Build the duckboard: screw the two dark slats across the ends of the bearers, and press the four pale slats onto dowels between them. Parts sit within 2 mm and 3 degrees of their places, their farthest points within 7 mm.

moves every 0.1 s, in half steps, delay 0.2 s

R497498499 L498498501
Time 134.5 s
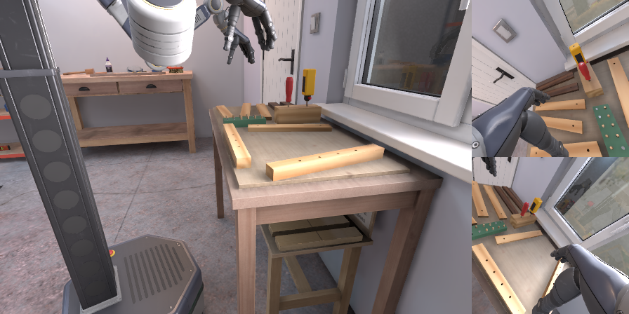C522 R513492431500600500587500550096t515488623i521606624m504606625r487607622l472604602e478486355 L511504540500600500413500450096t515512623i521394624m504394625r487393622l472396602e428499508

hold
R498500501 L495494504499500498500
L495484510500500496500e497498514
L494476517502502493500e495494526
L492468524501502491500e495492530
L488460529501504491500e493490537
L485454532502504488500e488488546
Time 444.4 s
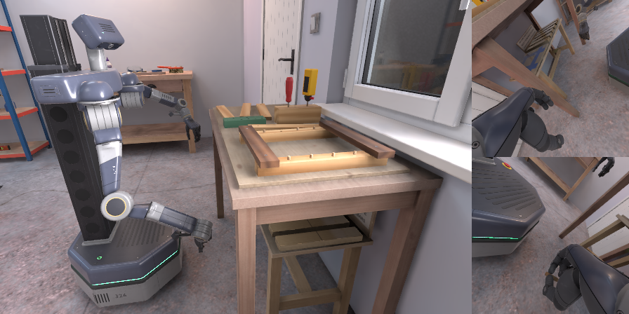C522 R462692466499600506483494598000t518537607i519554608m506545565r490542557l478542552e404609428 L432622639500600500425500566061t515491625i523416626m506416625r490460566l478461559e351536632

R500462500e502460499 L500460500e500462500
R500466500e503460501 L500464500e501464502
R499470498e505460502 L499470498e503466501
R497478499e504470500 L497478499e503476501
R498488501e502484499 L497488499e500488500
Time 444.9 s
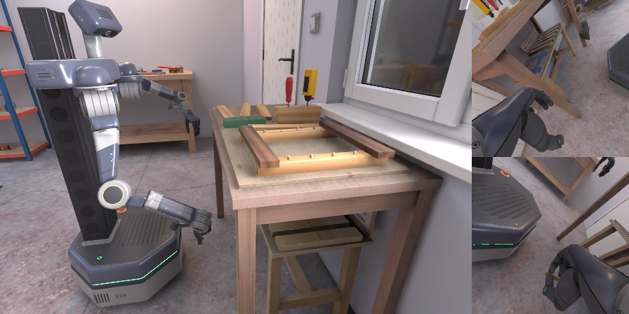C522 R462682466499600506483494598000t518537606i519554608m506545565r490542557l478542552e404598429 L432612639500600500425500566061t515491625i523416626m506416625r490460566l478461559e352525632

L499494498
hold
hold
hold
hold
R499496498 L499494498
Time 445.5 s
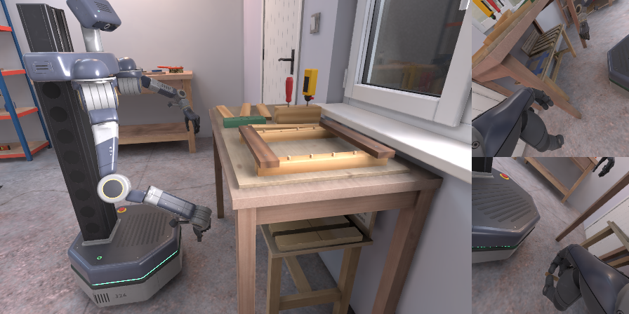C522 R462680466499600506483494598000t518537606i519554608m506545565r490542557l478542552e405596429 L432610638500600500425500566061t515491625i523416626m506416625r490460566l478461559e352524633

R499490498e500490500 L499488498e500490500
R500480500e503480501 L497480499e500482500
R500472500e503472501 L498474501e503474501
R500466500e500466500 L500466500e503466501
R500460500e500462500 L499458498e500460500
R497452499e497460499 L499450498e497456499
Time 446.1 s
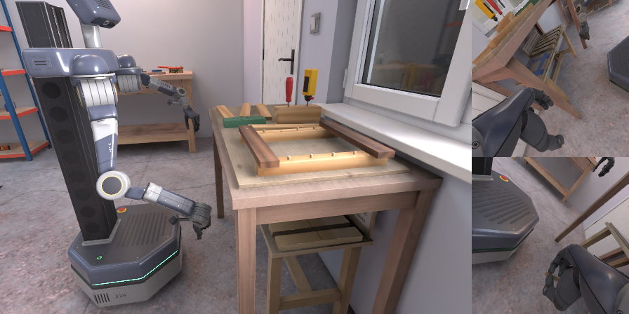C522 R462675466499600506483494598000t518537606i519554608m506545565r490542557l478542552e405590429 L432605639500600500425500566061t515491625i523416626m506416625r490460566l478461559e352518633

R497448499e495460498 L499448498e497454499
R500452500e497460499 L497452499e500456500
R500458500e500460500 L497456499e500460500
R499460498e501460502 L499458498e500462500
R499460498e500460500 L499460498e503460501
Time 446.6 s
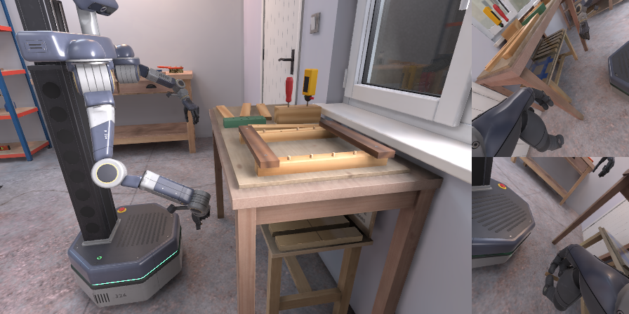C522 R462661466499600506483494598000t518537606i519554608m506545565r490542557l478542552e404579428 L432591639500600500425500566061t515491625i523416626m506416625r490460566l478461559e351505632

R498462501e502460499 L499462498e503462501
R499460498e502460499 L499458498e500462500
R499462498e502460499 L499458498e500460500
R499462498e503460501 L497462499e503462501
R498460501e501460502 L497460499e503460501
